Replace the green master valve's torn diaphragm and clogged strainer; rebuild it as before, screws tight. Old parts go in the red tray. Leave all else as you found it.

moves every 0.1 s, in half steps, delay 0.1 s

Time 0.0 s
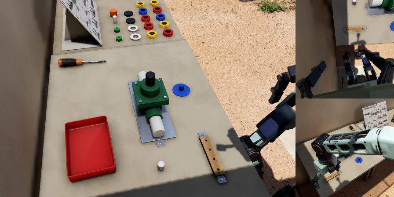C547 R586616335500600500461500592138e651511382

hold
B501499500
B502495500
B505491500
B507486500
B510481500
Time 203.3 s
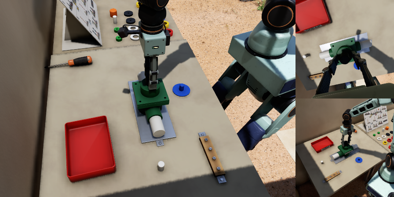C547 R504641402499600500481500598054e560526452

R500500500500500500460
R500500500500500500460
hold
hold
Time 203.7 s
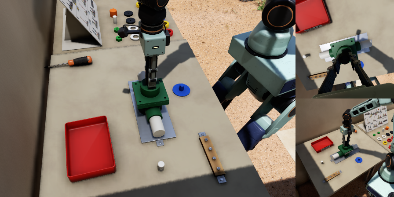C547 R504641402499600500481500598031e560526452

hold
hold
R500478500e507496507
R500456500
R500444500
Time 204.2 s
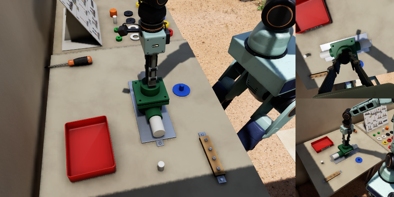C547 R504639402499600500481500598031e560525453

R498444500
R490454503
R480466504
R455484510
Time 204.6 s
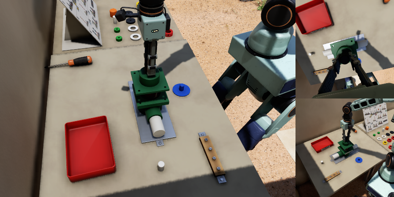C547 R503629402499600500481500598031e565522452

R427502515
R412516519e431550512
R408524519500500500500
R412536519
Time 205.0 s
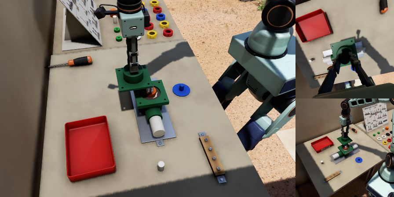C547 R487629406500600500481500598031e556529454

R419550516
R429566515
R439574513
R449580510
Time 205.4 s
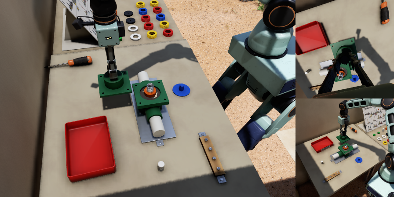C547 R470641410501600500481500598031e542542454

R459578507e460556499
R472564505
R484546502
R492532501
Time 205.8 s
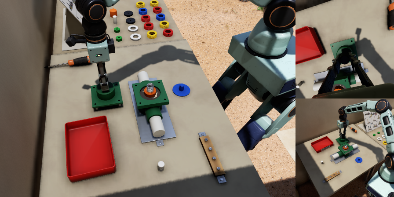C547 R462656412500600500481500598031e533554453

R496524500
R498514500
hold
hold
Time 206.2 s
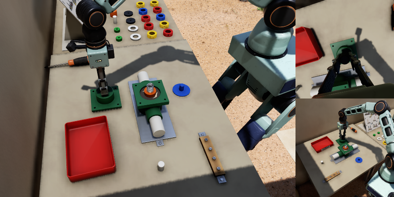C547 R461661412500600500481500598031e531557453

R500502500
R500504500
R500506500
hold
hold
R500506500500500500524
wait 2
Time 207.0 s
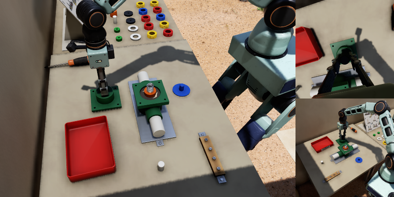C547 R461661412499600500481500598033e531557453

hold
hold
R500500500
R500492500
R500476500
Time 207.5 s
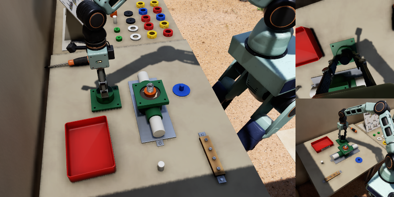C547 R461661412499600500481500598055e531557453

R500464500
R502460500
R506460499
R516456496500498500500
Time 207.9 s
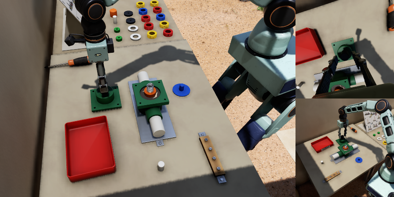C547 R461655412499600500481500598055e533554453

R543460491500496498500e527464511
R576468483500492498500e542448517
R598474480500490500500e554436516
R608476477500488500500e561434509
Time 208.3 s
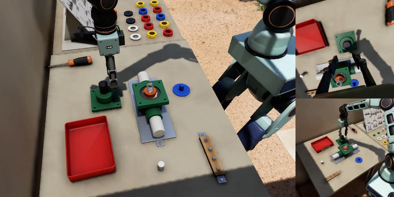C547 R473646409499600500476500597055e539545455

R608476477500488500500e563440504
R608476477500488498500
R592484481500490498500
R565494486500494498500
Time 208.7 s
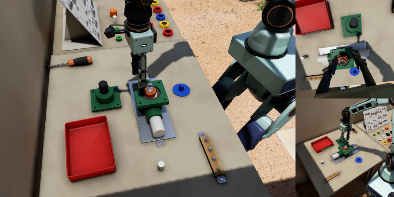C547 R496641404498600500468500595055e553531455

R537500491500496498500
R516500496
hold
hold
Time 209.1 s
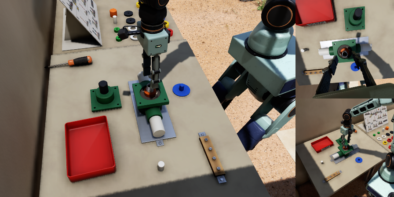C547 R504641402499600500466500594055e559526454

hold
R500518500
R500536500500500498500
R500548500
